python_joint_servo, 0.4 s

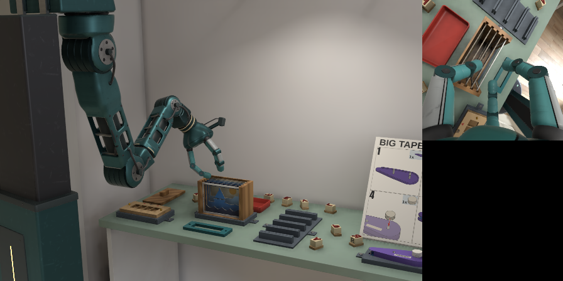R joints -12 12 116 -21 -84 157, 505 -27 163, 13 -51 -85, -96 -29 2, 39, tips 0 -29 153, 24 14 152, -24 14 152. Torso joints 717. Camera -788 -1144 642, 73 64 -22, 65 -76 -2
arm.servo_j([-0.211, 0.217, 2.023, -0.360, -1.469, 2.740])
arm.gripper.move(0.039)
arm.move_thumb(0.000, -0.029, 0.153)
arm.move_index(0.024, 0.014, 0.152)
arm.move_middle(-0.024, 0.014, 0.152)
torso.move(0.717)

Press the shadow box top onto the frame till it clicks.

arm.servo_j([-0.267, 0.303, 2.027, 0.014, -1.612, 2.456])
arm.gripper.move(0.042)
arm.move_thumb(0.000, -0.030, 0.153)
arm.move_index(0.025, 0.015, 0.153)
arm.move_middle(-0.025, 0.014, 0.153)
